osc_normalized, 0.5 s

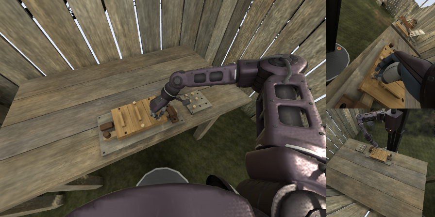R 396 -5 91, 0 0 -100, -34 94 -1, 4, tips 13 31 105, 20 48 105, 5 47 106, -8 34 56, -18 33 50. Base. Camera 123 -7 535, 58 -4 -82, -7 -100 0

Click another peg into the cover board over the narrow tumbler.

[-0.004, -0.004, -0.109, 0.000, 0.000, 0.000, 1.00, 0.001, 0.064, -0.023, -0.011, -0.043, -0.010, 0.000, -0.043, -0.018, 0.000, 0.000, -0.013, 0.006, 0.000, -0.013, 0.000, 0.000, 0.000]
